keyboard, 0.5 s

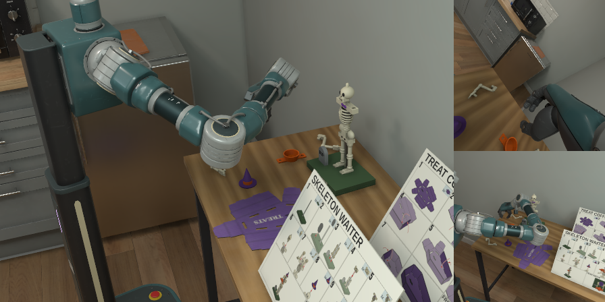R 28 900 1691, 5 97 22, -55 -15 82, 25, tips 15 27 124, 24 66 126, 7 67 125, -10 41 66, -21 39 59. Base. Camera 1903, -4 51 86, 100 8 0

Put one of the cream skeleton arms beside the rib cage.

> a37 f31 w6 i1 q21 l2
